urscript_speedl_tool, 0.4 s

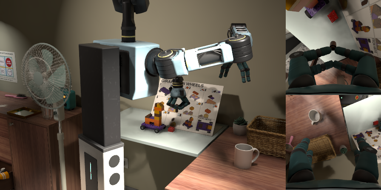R 437 334 1567, 0 100 0, -64 0 77, 112, tips 19 -66 131, 19 66 131, -19 66 131, -19 -66 131. L 201 573 1788, 6 99 -9, 91 -1 42, 5, tips 19 10 109, 19 -12 109, -19 -6 107, -19 6 107. Base. Camera 721, 0 26 97, 100 0 0

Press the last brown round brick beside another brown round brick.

speedl(in_tool([0.000, 0.002, -0.001, 0.00, 0.00, 0.00]), a=5) # right
rq_move(0) # right
set_thumb([0.000, 0.000, 0.000]) # right
set_index([0.000, 0.000, 0.000]) # right
set_middle([0.000, 0.000, 0.000]) # right
set_ring([0.000, 0.000, 0.000]) # right
speedl(in_tool([0.152, -0.113, -0.123, 0.03, -0.01, 0.31]), a=5) # left
rq_move(255) # left
set_thumb([0.000, 0.000, 0.000]) # left
set_index([0.000, 0.000, 0.000]) # left
set_middle([0.000, 0.000, 0.000]) # left
set_ring([0.000, 0.000, 0.000]) # left
set_base([0.000, 0.000, 0.000])
